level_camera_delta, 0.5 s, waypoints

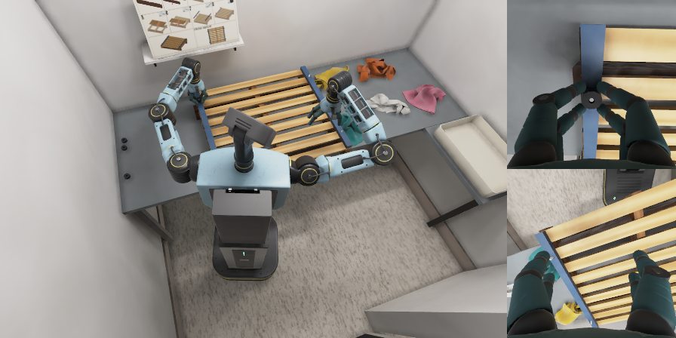R 336 930 752, 0 100 0, -100 0 2, 112, tips 19 -66 131, 19 66 131, -19 66 131, -19 -66 131. L -279 1088 1011, 0 100 0, 95 0 32, 14, tips 19 15 131, 19 -15 131, -19 -16 131, -19 16 131. Base. Camera 1245, 2 88 47, 100 -2 0

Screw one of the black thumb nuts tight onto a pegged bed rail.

R500500500500500500500i500500500 L500499499500437500486t500487496i500517495m500517495r500484494 B500500500
